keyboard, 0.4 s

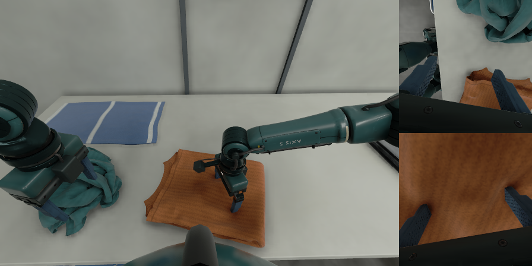R 81 493 280, -1 100 0, -32 0 95, 108. L -252 333 183, -2 100 1, 19 -1 98, 80. Base. Head 0 42. Camera 1336, 0 67 74, 100 0 0

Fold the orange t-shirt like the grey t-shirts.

R> d11 w23 q6
